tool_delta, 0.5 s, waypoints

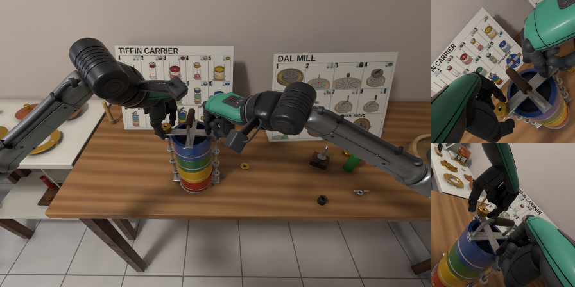R -12 331 363, -26 93 25, -66 -36 66, 0, tips 21 44 80, 17 51 125, 6 44 74, -10 40 66, -22 38 60. L -114 323 365, 1 100 1, -26 1 -97, 18, tips 14 -25 124, 16 -71 125, 7 -45 70, -9 -41 63, -21 -39 57. Base. Head 0 42. Camera 543, 0 72 70, 100 0 0

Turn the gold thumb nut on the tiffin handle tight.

R498495511502499501500t500500500i500499499m500500500r500500501l500500501 L496496501500500500500t501501501i499502500m499501504r500500503l500500502 B500500500
